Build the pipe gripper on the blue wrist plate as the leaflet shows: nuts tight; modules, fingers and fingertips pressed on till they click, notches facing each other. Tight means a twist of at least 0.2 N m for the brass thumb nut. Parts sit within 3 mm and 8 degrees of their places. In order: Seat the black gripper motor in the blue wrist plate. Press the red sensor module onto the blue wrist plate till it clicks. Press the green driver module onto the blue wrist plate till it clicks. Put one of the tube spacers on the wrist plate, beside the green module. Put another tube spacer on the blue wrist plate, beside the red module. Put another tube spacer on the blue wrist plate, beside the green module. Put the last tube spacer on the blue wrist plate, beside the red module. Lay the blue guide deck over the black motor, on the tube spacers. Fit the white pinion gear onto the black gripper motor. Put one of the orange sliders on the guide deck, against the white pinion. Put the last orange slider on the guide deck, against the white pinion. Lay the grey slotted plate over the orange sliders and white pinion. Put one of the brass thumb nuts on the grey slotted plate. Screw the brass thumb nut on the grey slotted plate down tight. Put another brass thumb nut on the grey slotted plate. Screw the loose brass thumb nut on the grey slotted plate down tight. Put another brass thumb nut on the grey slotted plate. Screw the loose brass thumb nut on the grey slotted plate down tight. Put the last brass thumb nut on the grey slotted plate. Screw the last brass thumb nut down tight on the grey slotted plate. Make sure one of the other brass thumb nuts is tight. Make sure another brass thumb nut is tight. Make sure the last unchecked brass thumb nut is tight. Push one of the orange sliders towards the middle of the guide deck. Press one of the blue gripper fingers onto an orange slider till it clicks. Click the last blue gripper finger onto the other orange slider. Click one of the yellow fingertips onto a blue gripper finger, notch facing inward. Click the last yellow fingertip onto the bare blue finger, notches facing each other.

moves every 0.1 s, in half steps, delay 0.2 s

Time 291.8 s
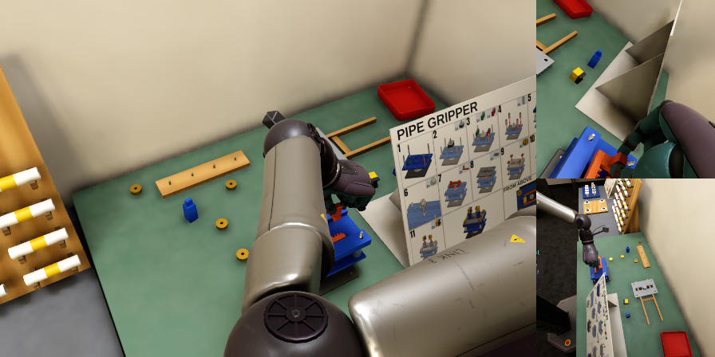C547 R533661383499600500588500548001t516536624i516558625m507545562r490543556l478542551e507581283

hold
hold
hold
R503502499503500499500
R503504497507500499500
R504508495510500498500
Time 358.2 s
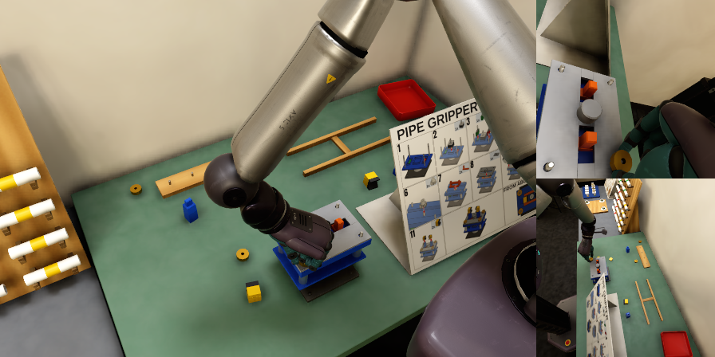C547 R518670363500600500600500497008t512531624i516563625m507545563r490543556l478541551e541549379

hold
R503498499500512500500
R504498500500522500500
R504498500499532502500
R503498499497536501500
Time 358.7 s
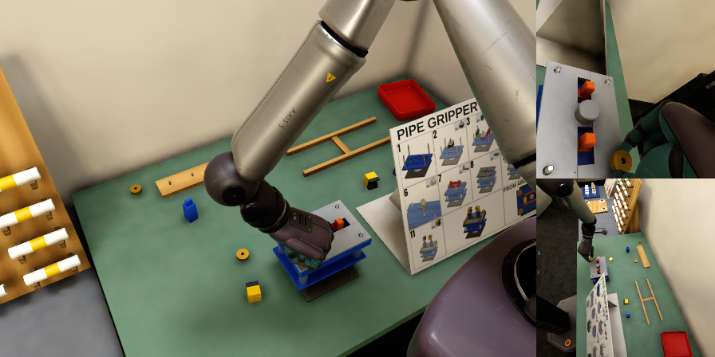C547 R518670363500600500600500493008t512531624i516563625m507545563r490543556l478541551e541549380

R503498499497538501500
R503498499500538500500t513540479i507464481
R503498499500538500500
R503498497500536500500
R503498499500526500500
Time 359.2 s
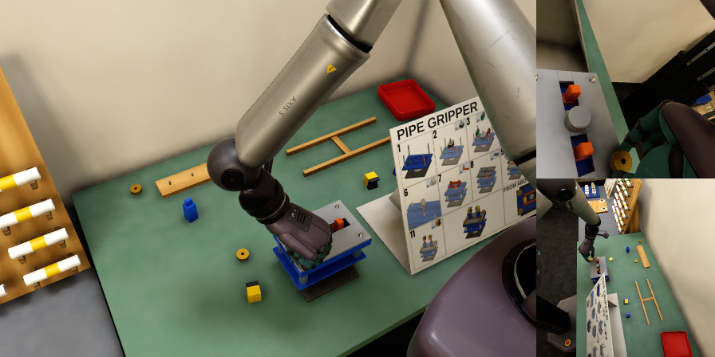C547 R518670363500600500595500469007t511531624i516562625m507545563r490543556l478541551e544550382

Rt515540479
hold
hold
Rt517540479
hold
Rt514531487i504472487
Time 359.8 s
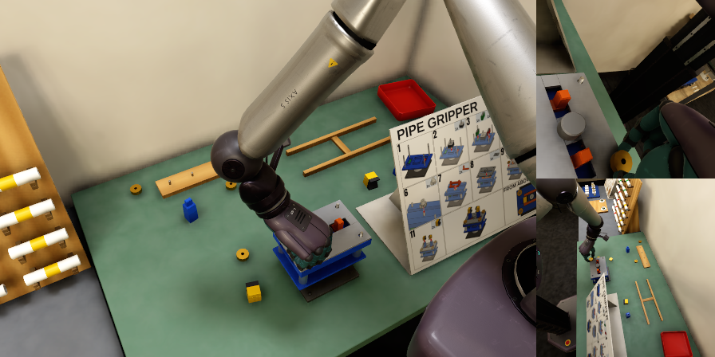C547 R518670363500600500590500457007t510531624i517562625m507545563r490543556l478541551e546550384

Rt505511497i501490497
Rt500499500i500501500
Rt500497500i500503500
Rt500496500i500505500
Rt503492500i499508500m500499505r500498503l500500503
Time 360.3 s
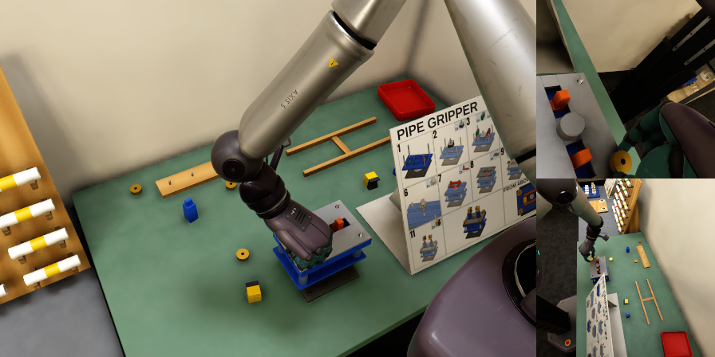C547 R518669363500600500590500457010t510529624i517564625m507545563r490543556l478541551e546550384

Rt504494500i499506500m500500506r500499503l500499503
Rt504498500i499501500m500500506r500498506l501498506
Ri499499500m500500505r500499504l500499504
Rm500499505l500500503
Rr500500502l500500502
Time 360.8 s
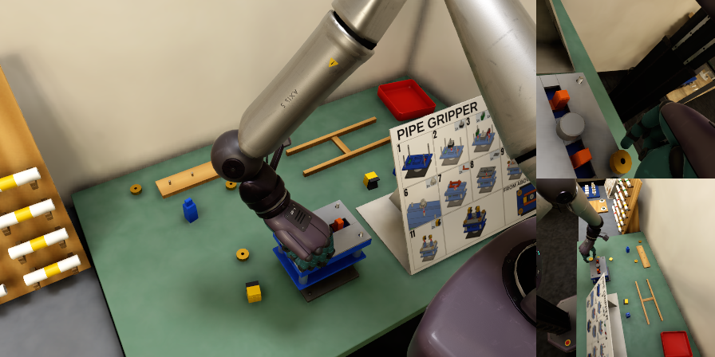C547 R518669363500600500590500457020t514523624i516571625m507545570r490541561l479540556e546550384

Rr500500502
Rr500500502
Rr500500502l501500501
hold
R503500499500496500500t501499500i500501500r500499502
R503500499500476500500t501506499i500494499r500499500
R503500499500450500500t501501500i500498500r500500501
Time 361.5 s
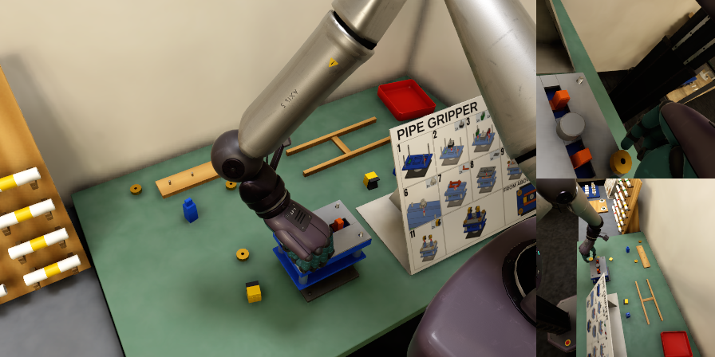C547 R518669363500600500590500457019t514523624i515570625m507544574r490541565l479539559e546550384

R503498499499416502500t501508499i501492499m500500499r500500499
R503498499499392502500t500498501i500502501m499500500r500500501
R503498499500376500500t500505500i500495499m499500499r500500499l500500499
R501498498502372501500t499496501i499504501m500500501r500500501l500500501
R501498498502384501500m500500501
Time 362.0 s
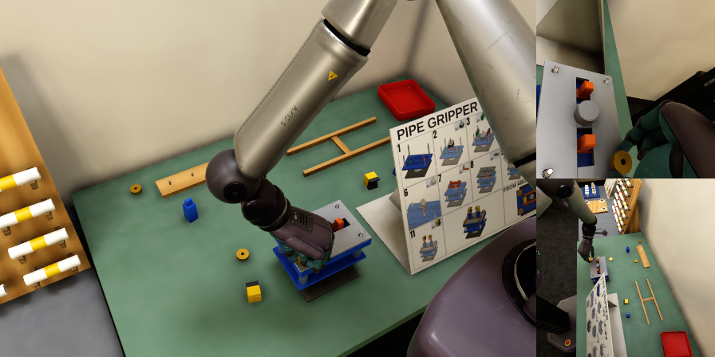C547 R518670363499600499600501500013t516527624i516566625m506544573r490540566l479539559e542549381

R501498498502402501500
R503498499500436500500t500499500i500503500
R503500499500464500500r500500499
R503500499
Rt500506500i500495500
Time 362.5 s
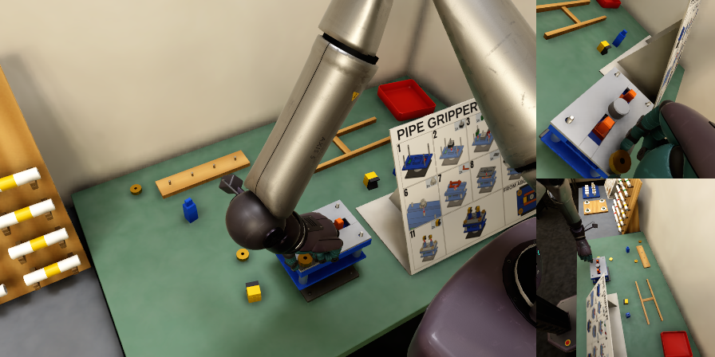C547 R518669363500600499577501563018t515524624i515570626m506544574r490540567l479539560e537545373

Rt500505500
Rt500505500i500494500
Rt500502500i500494500
Rt500499500i500494500
Rt500507498i501492498l500500499
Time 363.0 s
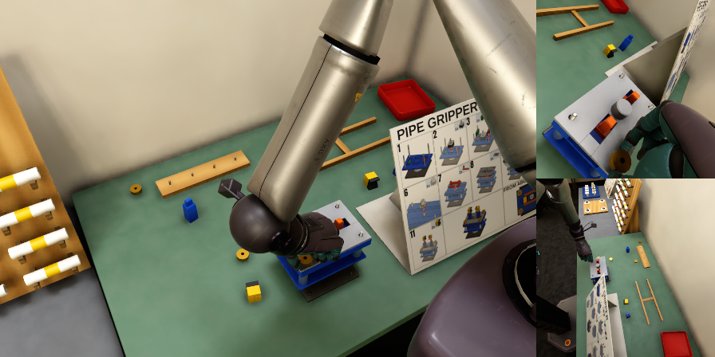C547 R518669363500600499575500566011t515528625i515566626m506544574r490540566l479539560e536544373

Rt502524492i504478491m500500497r500501498l500500498
Rt504537483i507465482r500500497l500500497
R503500499500502500500t505540480i508462479m500500497r500500497
R502498501500514500500t505540480m500500497r500500497l501501497
R502498501500526500500i508462479m500500497r500500497
R502498501500536500500m500500497r500500497l501501498
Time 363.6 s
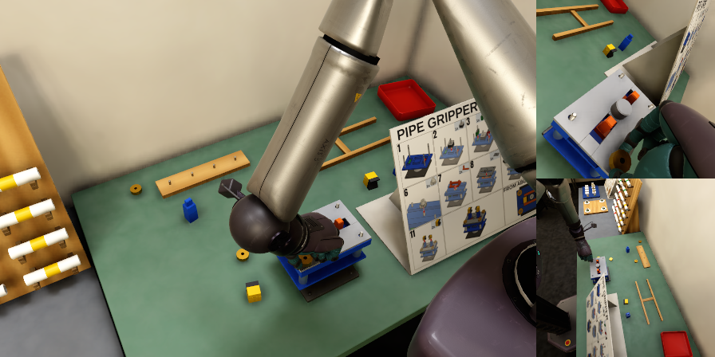C547 R518670363500600499575500566007t516531624i515563625m506544571r490540563l479540557e536544373

R503498499500540500500m500500497r500500497l500500498
R503498499500540500500
R504498500500540500500m500500497r500501497l500500498
R504498500500542500500
R505498498500540500500t511539481m500500497l500501498
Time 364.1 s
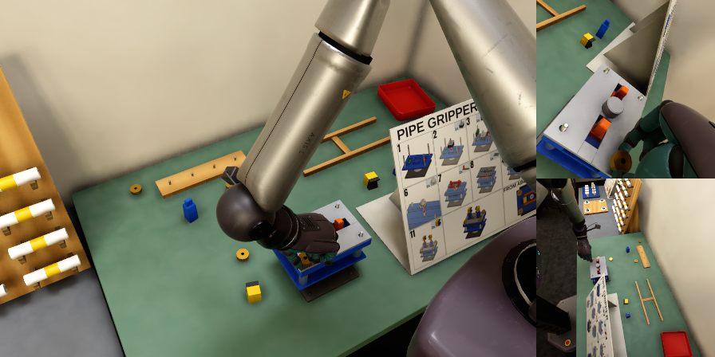C547 R518669363500600500589500546007t511531624i516563625m506544567r490540559l479540553e537546374

R503498497500530500500t512539480m500501498r499501499
hold
Rt515539480m500501499r499502499
hold
hold
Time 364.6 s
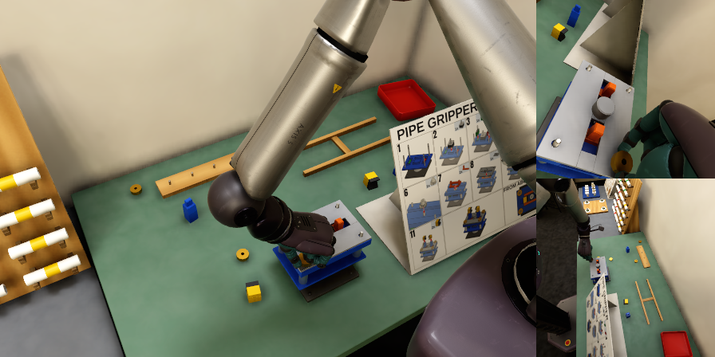C547 R518670364500600500596500527007t508532623i517562625m506545563r490542556l478541551e538548376

R503498497499512502500t517539480
R503498497499522502500
R503498497499530502500
R503498497498532499500
R503498497498524499500t518540480
hold
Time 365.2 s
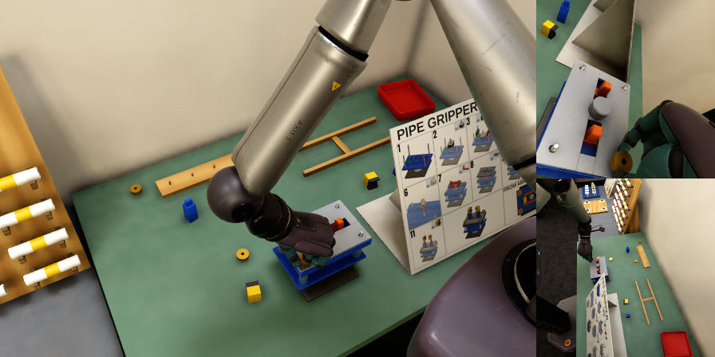C547 R518670363500600500598500518007t509531623i517562625m506545563r490543556l478542551e539548377

hold
Rt519540479i507463480
hold
hold
R503498499500500500500
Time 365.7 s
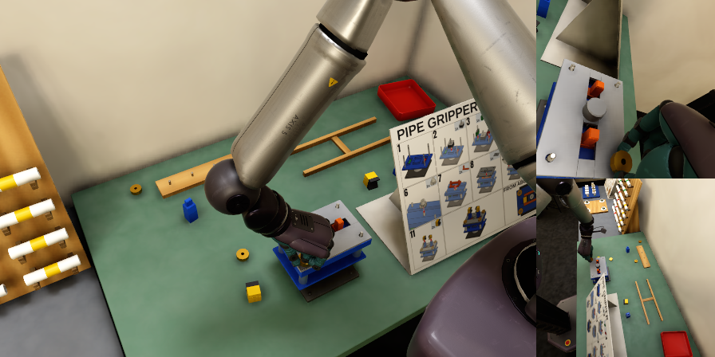C547 R518670363500600500600500509007t509531624i517562625m506545563r490543556l478542551e540549379

Rt519541478i508464481
hold
hold
Rt513526490i504477491
Rt502505499i501496499
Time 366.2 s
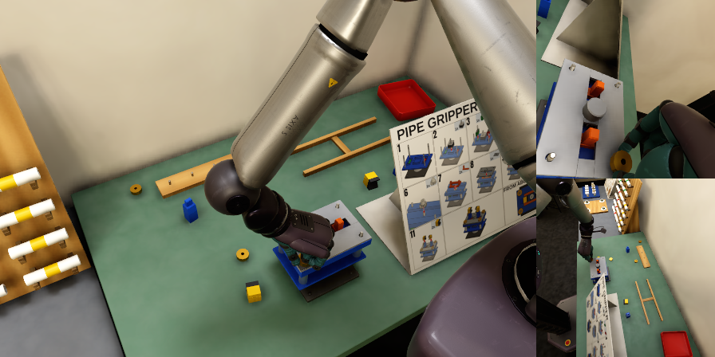C547 R518670363500600500600500509008t511531624i516562625m506545563r490543556l478542551e540549379

Rt500498500i500502500
Rt500496500i499503500
Rt501492500i499507500m500499502r500499501l500499501
Rt503493500i499508500m500499505r500499502l500499504
Rt503496500i499504500m500500506r500498506l500499503
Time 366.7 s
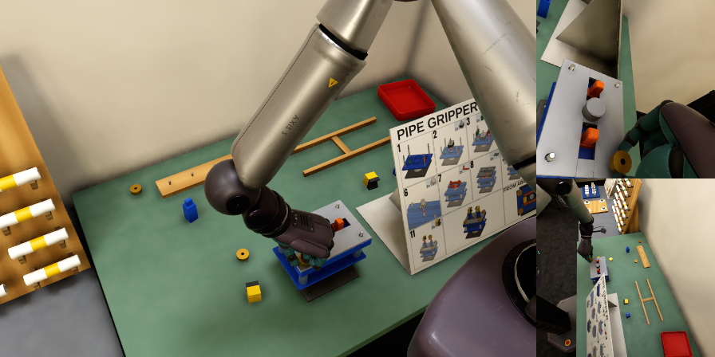C547 R518669363500600500600500509012t510528624i516565626m506545563r490543556l478542551e540549379

Rt503500500i499500500m500500506r500499504l501499506
Rm500500506r501497504l501499504
Ri500499500m500500502r500498503l501499504
Rm500500502r500499503
Rm500500502
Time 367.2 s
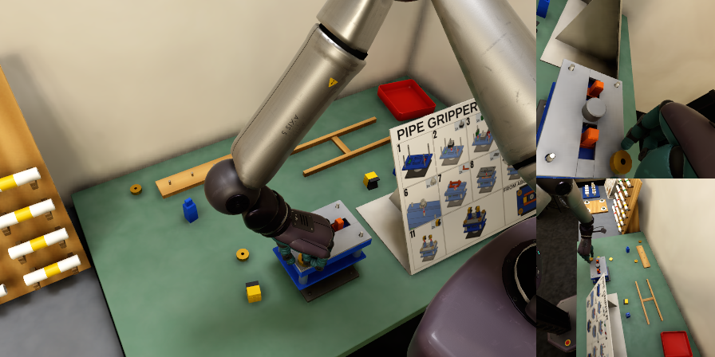C547 R518669363500600500600500509020t514523624i515571626m506544571r490540562l478539557e540549379

hold
Rr500501501
Rm500500501r500501501
Rr500501501
hold
R502492501t501498501i500503500
R502476501499498502500
R494458513499488502500
R479448541499468502500t500499500
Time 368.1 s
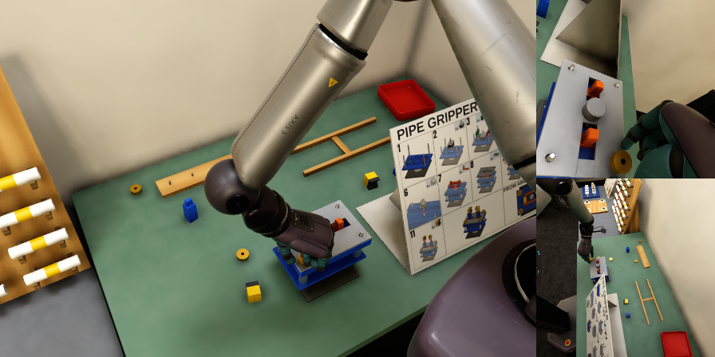C547 R518669363500600500600500509020t514522624i515571626m507544574r490540566l479539559e540549379

R463450573500448500500
R447462603502434501500
R437478621502428501500
R434492628502426501500
R433506630503424499500
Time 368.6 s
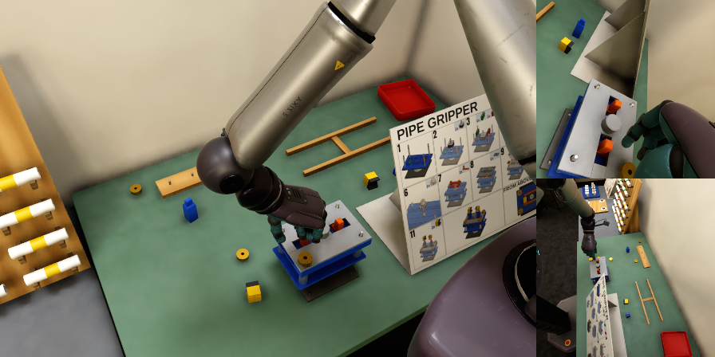C547 R513661372500600499595501531023t515520625i515574626m507544574r490540566l479539559e543543377

R435522631502424501500
R435538626502422501500
R438552624502422501500
R438564619502422501500
R440574615502422501500
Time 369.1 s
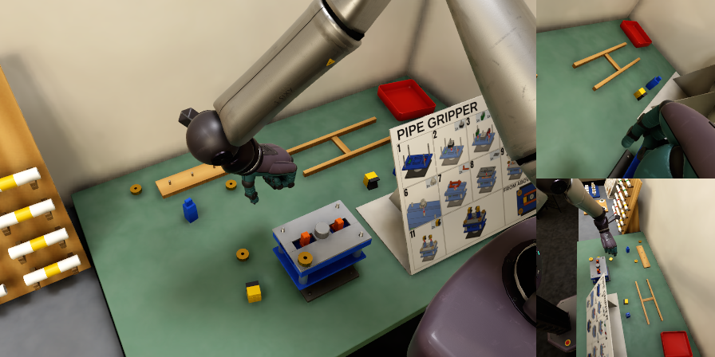C547 R499663398500600499568501573024t515520625i515574626m507544574r490540566l479539559e543547380

R443580613501422503500
R445584609501422503500
R450582598501428503500
R461578577501442503500
R475564550501458503500
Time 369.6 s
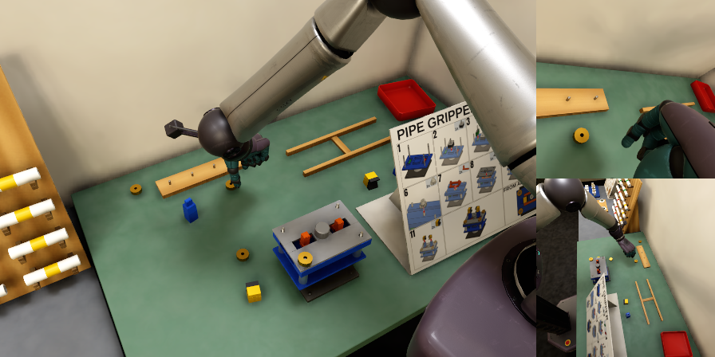C547 R487677421501600499522501598024t515520625i515574626m507544574r490540566l479539559e543559387

R489542526
R496522509501488503500
R499508502
hold
hold
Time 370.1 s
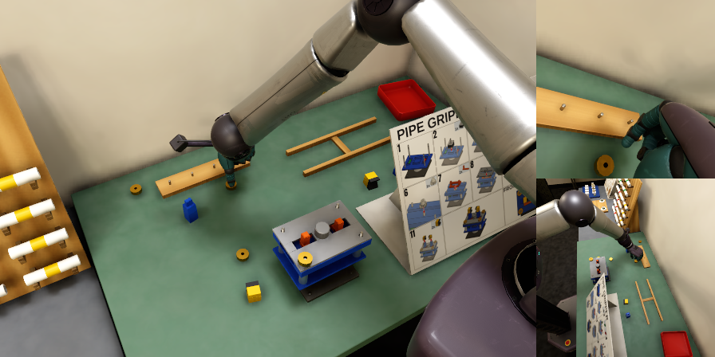C547 R481688431500600499494501600024t515520625i515574626m507544574r490540566l479539559e543570391

hold
R501512498502500501500
R501524498t500502500i500498500
R501538498t500507499i500494499m500500499r500500499l500500499
R500540500t500502500i500498500m500499500r500500501l500500501
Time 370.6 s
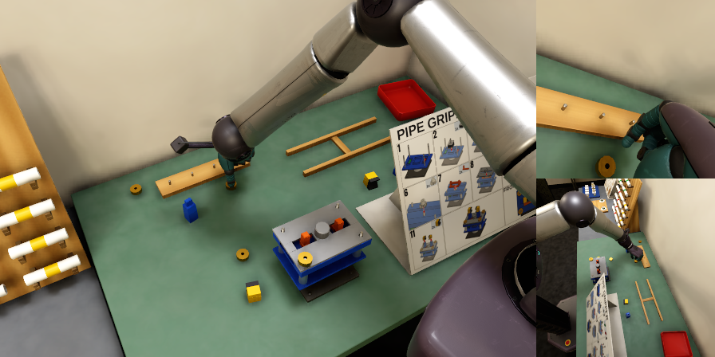C547 R481689431500600500493500600024t515520625i515573626m507544574r490540566l479539559e542570391

R500536500r500500501l500500501
R501528498t500498500
R503516499
hold
Rl500500499
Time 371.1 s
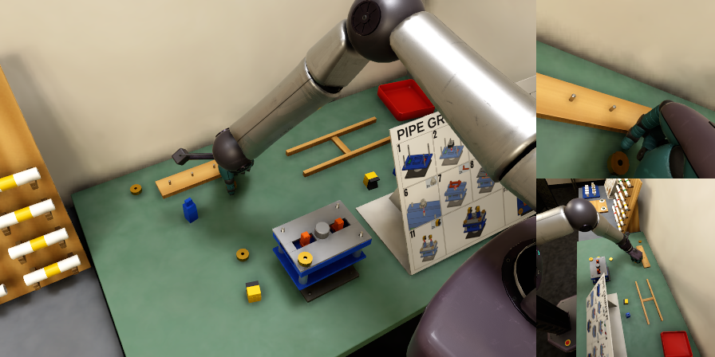C547 R481697431500600500493500600019t515523624i515571626m507543574r490540566l478539560e540576391

Rt500505500i500494500
hold
Rt500505500i500494500
Rt500504500i500494500
Rt500504500i500494500
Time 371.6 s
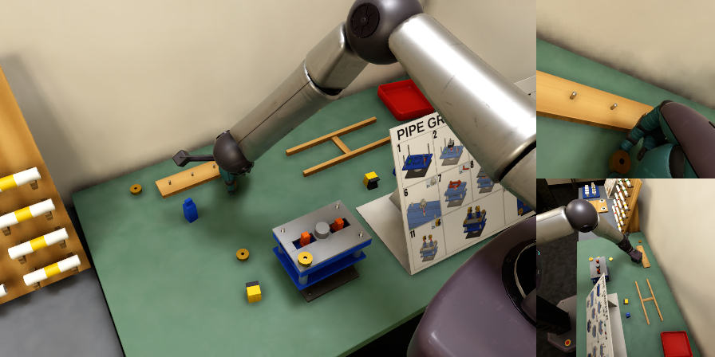C547 R481697431500600500493500600013t515527624i515567626m507543574r490540566l478539559e540577391

Rt500501500i500496499
Rt500506498i501493497m500501499r500500499l501500499
Rt501510497i502489496m500500497r500500497l501500497
Rt501511497
Rm500500497r500500497l501500497
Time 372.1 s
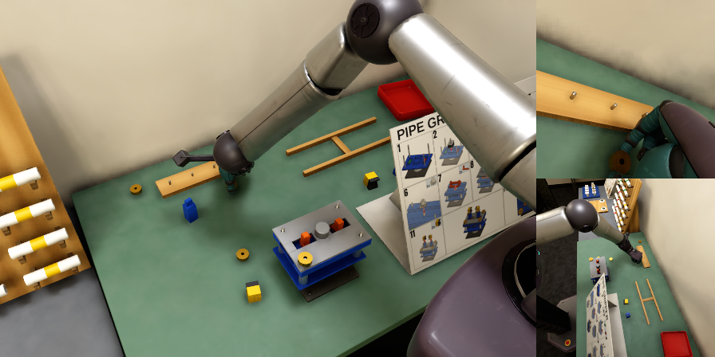C547 R481697431500600500493500600011t515528624i515563625m507544573r490540566l479539559e540577391

Rm500500497r500500497
Rm500500497r500500497l501501498
Rm500500497r500500497l500500498
hold
Rm500500497r500501497l500500498
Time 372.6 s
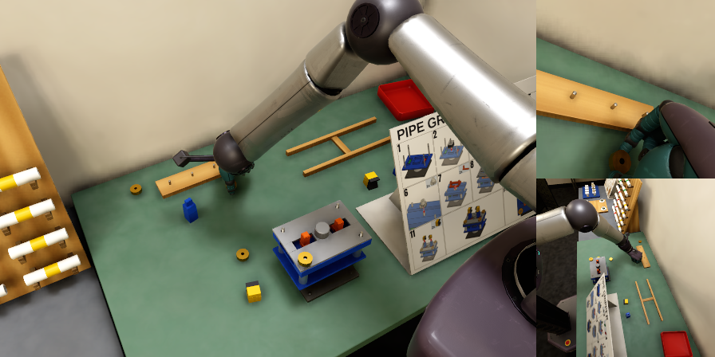C547 R481697431500600500493500600010t515529624i515563625m507544568r490540560l479540554e540577391

R503496499
R505478494500498500500m500500497
R509458484500494500500r499501498l500501499
R523432458500488500500
R539418432500482500500m500501499r500501499l500501499
R552408409500476500500
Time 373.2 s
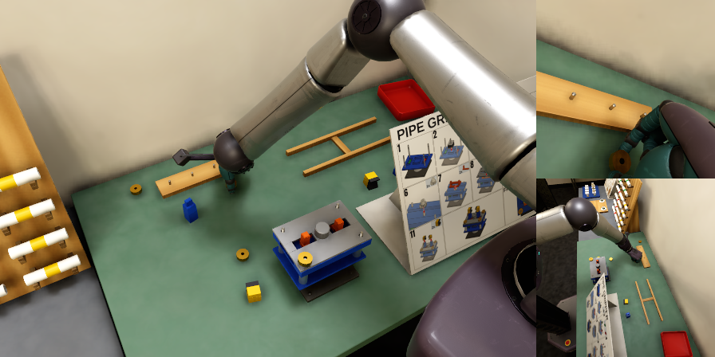C547 R481695431500600500492500600010t515529624i515563625m507544564r490541557l479540552e541574391

R559406397500474500500r500502499l500501499
R562410390500472500500e552388473
R565414384498472499500e553398469
R567424381498472499500
R568432377498472499500
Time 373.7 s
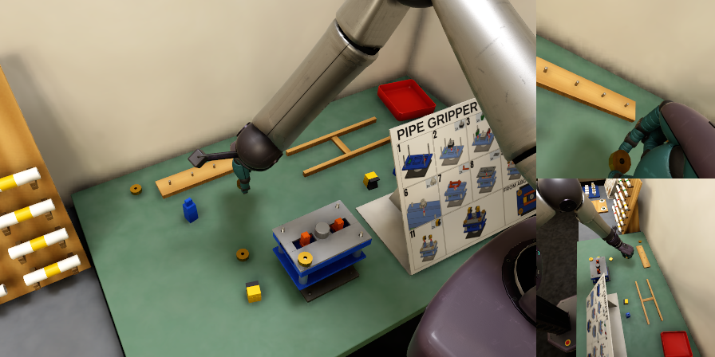C547 R490678415500600501478499597010t515529624i515563625m507545563r490543556l478542551e548553387

R570442373498472499500
R569452375498474499500e540438465
R561468394500476500500
R548486418500482500500
R531496450
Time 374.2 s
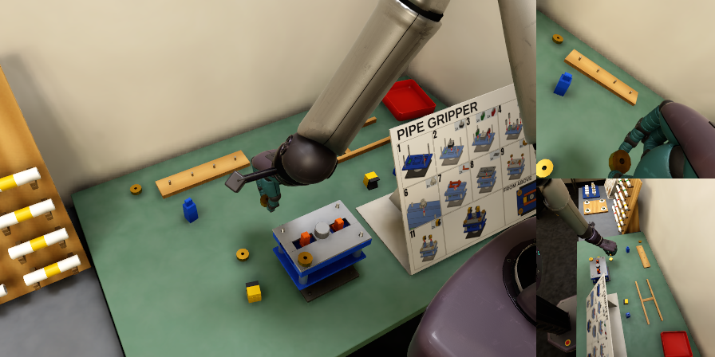C547 R503665391500600500460500591010t515529624i515563625m507545563r490543556l478542550e557536379

R514500473498494499500
R507500490
hold
hold
R503498499
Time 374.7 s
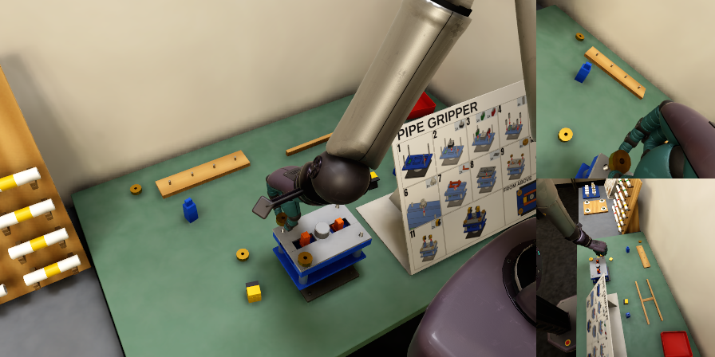C547 R508663380500600500452500588010t515529624i515563625m507545563r490543556l478542550e559533378

hold
R503502499
R503506499498500499500
R502512501
R502514501
R503514499
R503514499
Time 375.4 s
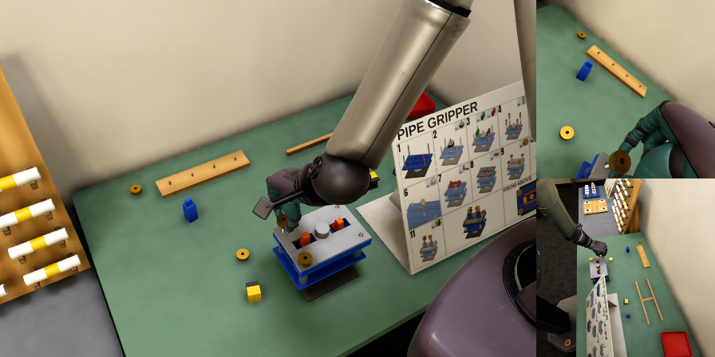C547 R509664380500600499452501588010t515529624i515563625m507545563r490543556l478542550e559534378

R501514498
R501514498
R503512499
R503510499
hold
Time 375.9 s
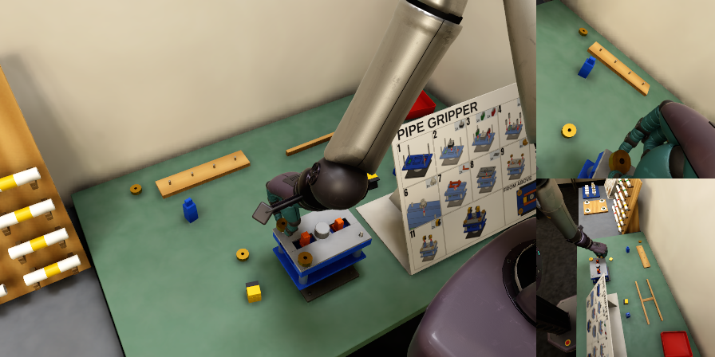C547 R509667380501600499452501588010t515529624i515563625m507545563r490543556l478542550e558537380

R503504499
hold
hold
R501500498502528501500t501512497i502488497l500500501
R502500496502558501500t501518494i503482494r500500501e461516494
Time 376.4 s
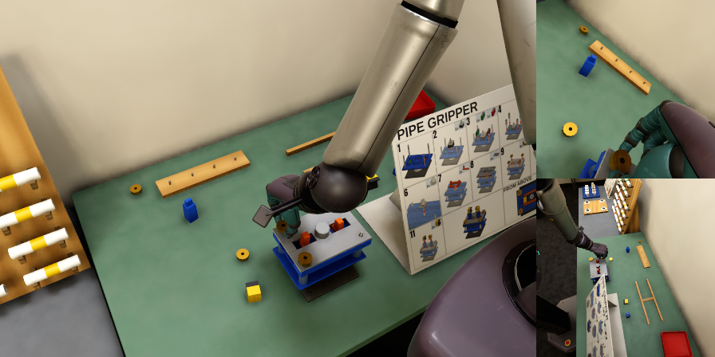C547 R509669380501600499452501588010t515529624i515564625m507545563r490543556l478542550e557538381

R501500498502594501500t501519494i503481494
R501498498502620501500
R501498498500638500500t503518495r500500499e440544497
R502500496500646500500t504517495i502484495
R502500496498650499500t504515496i501486496
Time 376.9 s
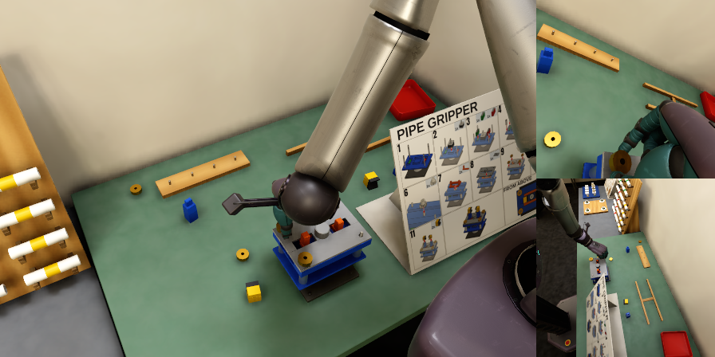C547 R509669380499600500500500600009t513529624i516562625m507545563r490543557l478542551e550541380

R502500496498650499500t504513497i501489497
R502498496498650499500t504511497i502490497
R501500498498650499500t503509498i501492498
R501500498498650499500t503507498i501493498
R500500500498646499500t501505499i500495499
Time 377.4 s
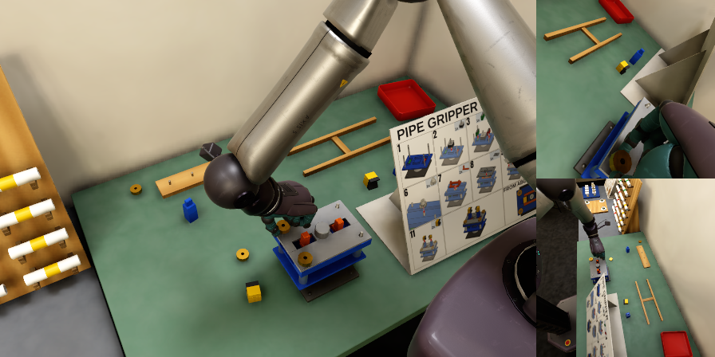C547 R509669380499600500584500554010t515529624i516563626m507545563r490543556l478542551e542551382

R500500500498632499500t500502500i500498500
R502500501498606499500t499499500i500501500
R502500501500546500500t500497500i500503500
R502498501500484500500t500495500i500504500
R501498498500424500500
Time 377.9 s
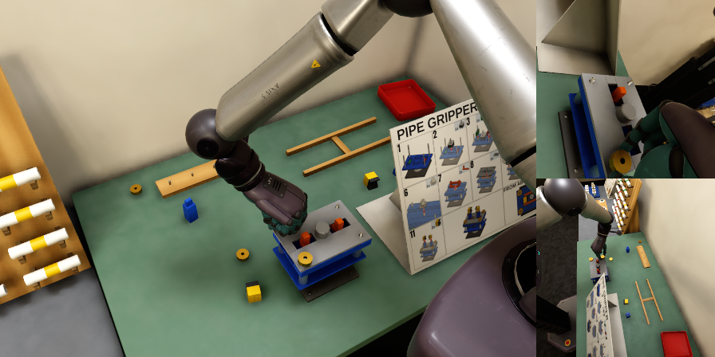C547 R509669380500600500595500469013t514527624i515565626m507545563r490543556l478542551e546558388

R501498498500386500500t500499500i500503500m500499503r500498502l500499502
R501498498500364500500t501501500i500501499m500500506r500499504l501498503
R501498498500354500500t501501500m499500506r500497505l501497504
R503496499500352500500m499500506r500499506l501499505
R501498498500350500500m500500502e510452478
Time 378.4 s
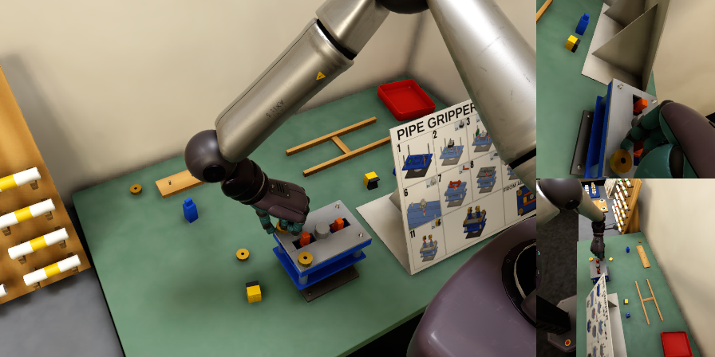C547 R509669380500600500597500525017t514524624i515569625m507544567r490542559l478540554e543556385

R503498499502350501500m500500502r500501503l500501503
R503498499502350501500m500500502r500500502l500500502
R503498499502352501500r500500502
R503498497500352500500m500500502e560456503
R504498495500352500500m500500502
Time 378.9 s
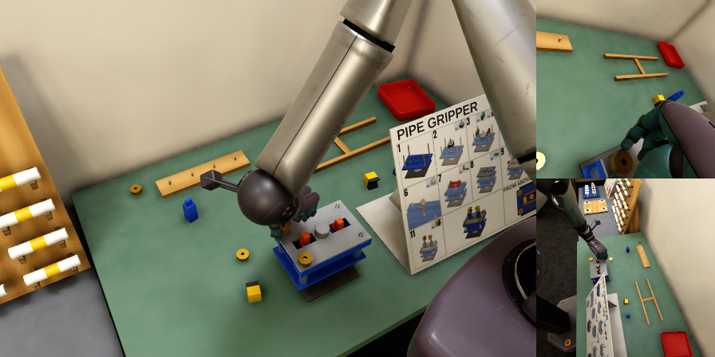C547 R508669380500600500529500596017t515524624i515570625m506544572r490541565l478539559e544546380

R506498496500354500500t500505500i500496500e592470524
R507498494500368500500
R509498495500394500500t500499500i500496500
R507500499500454500500t500501500i500499500
R504500500499518502500t501511498i501491498m500500499r500500499l501500499e492504499
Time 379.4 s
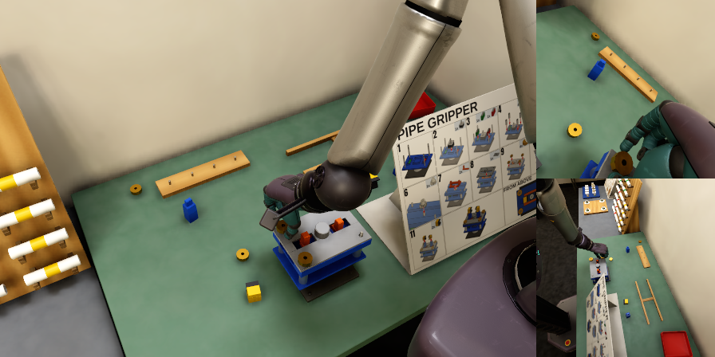C547 R508669380500600500437500578013t515527625i515566625m506543574r490541566l478539559e558539382

R502500501499578502500t502525492i503478492m500500497r500500497l501500497
R502500501499616502500t504534484i506467484e420518477
R502498501500638500500t504528489i505474489m500500497r500500497l501500497
R502498501501646498500t503526490i504476490m500500497r500500497e420536484
R503498499501650498500t504526490i504477491m500500497l500500498
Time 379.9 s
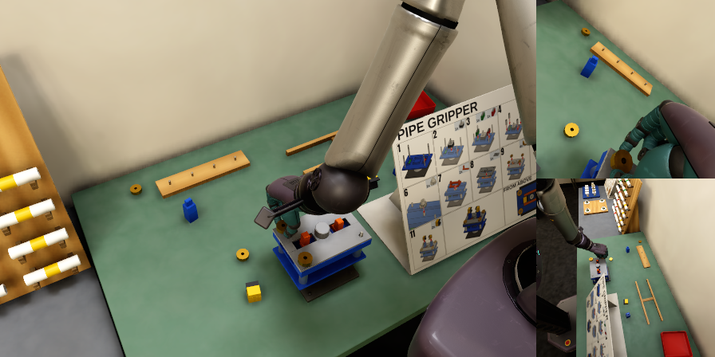C547 R508669380499600499459500591007t514531624i515563624m506544571r490541563l479539557e557539382

R503498497501652498500t504524491i504480492m500500497r500500497l500500498
R505498498501652498500t505522492i503483493m500500497l500500498
R503498497499652497500t505520493i503484494m500500497r499501497l500501498
R503498497498652499500t505519494i502485495m500500497l500501498
R503498497498652499500t504518494m500500497e498558534
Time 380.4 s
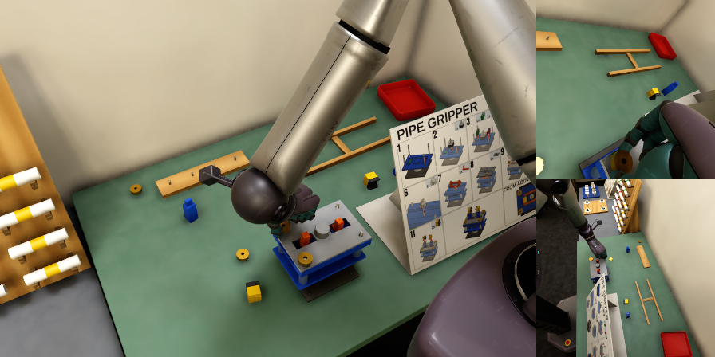C547 R509669380499600500555500583008t514530624i516563624m507544567r491540559l479539553e544546380

R503498499500650500500t503520493i502484494m500501498r500501498l500501499
R503498499498648499500t502515495i502487496r500501499
R503498499498632499500t501505499i501496499m500500501
R503498499498606499500t500499500i501501500r500499501l500499501
R503498499500548500500t500497500i500503500
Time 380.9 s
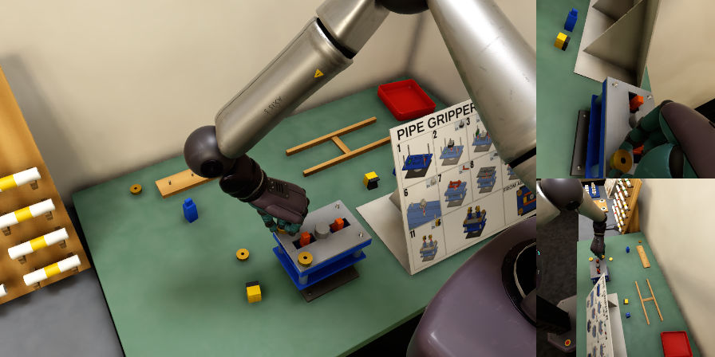C547 R509669380500600501600500497009t515530624i516563625m507545563r490542556l478541551e543556386

R502498501500484500500t500497500i500503500
R501498498500424500500
R501498498500384500500i499500500
R501498498500364500500t500498500i499501500m500499504r500500502l501500502
R500498500500354500500m500500506r500501504
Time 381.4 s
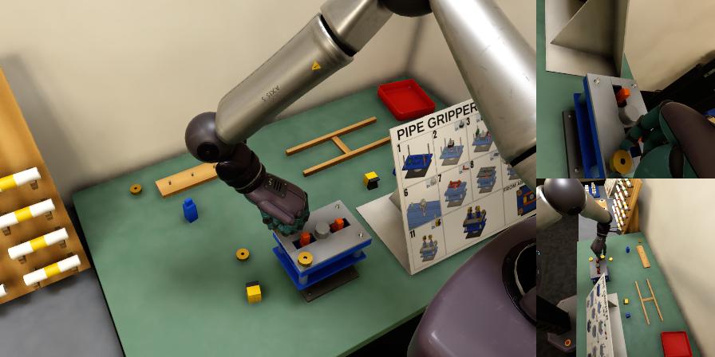C547 R509669380500600500599500488014t515526624i516567625m507544564r490541557l478540552e545558388

R502498501500352500500t500499500i500502500m500500506r500500504l501499505
R500498500500350500500m500500502l500500503
R503498499502350501500m500500502r500500502l500500503
R503498499502350501500m499500502r500500502l500500502
R503498497502352501500r500500502e543452491
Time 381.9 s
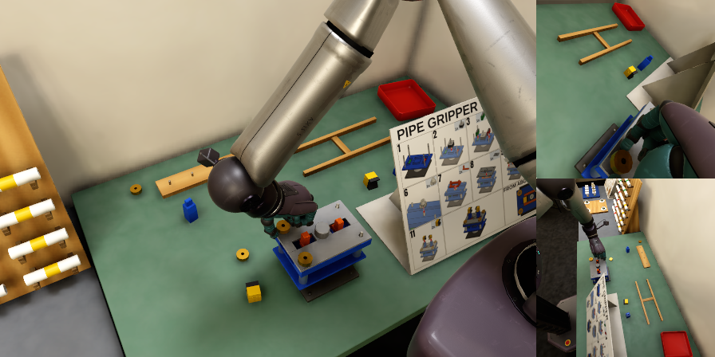C547 R508669380500600500565500576016t515525624i516569625m507543570r490541562l479540557e542550381

R504498495500352500500m500500502r500500502l500500501
R504498495500352500500m500500502r500500502l500500501e575464514
R504498495500354500500t500504500i499498500r500499502
R507498494500368500500
R509498495500394500500t500504500i500497500
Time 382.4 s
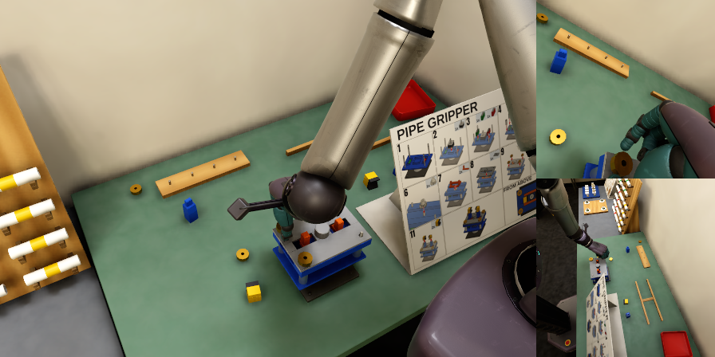C547 R508669380500600500469500595016t515525624i516569625m506543573r490541565l478539559e551540380

R508500497500454500500t500498500i500497500e543498517
R506500501499518502500i500497500
R502500501499578502500t500501500i500501500
R500500500499616502500t501512498i501491498m500500499r500500499l501500499e417516474
R500500500500636500500t502526492i503478492m500500497r500500497l501500497
